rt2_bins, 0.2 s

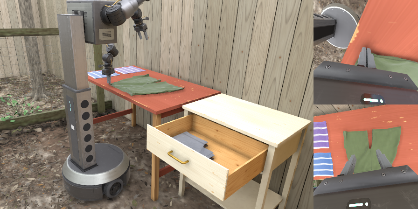R 500 -43 1213, 42 2 -91, 4 -100 0, 60. L 278 169 829, 0 0 -100, 98 21 0, 2. Base. Camera -896 -1576 1422, 67 65 -36, 70 -71 3

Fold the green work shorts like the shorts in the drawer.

0 128 130 128 128 128 129 116 132 122 128 127 127 122 255 128 128 134
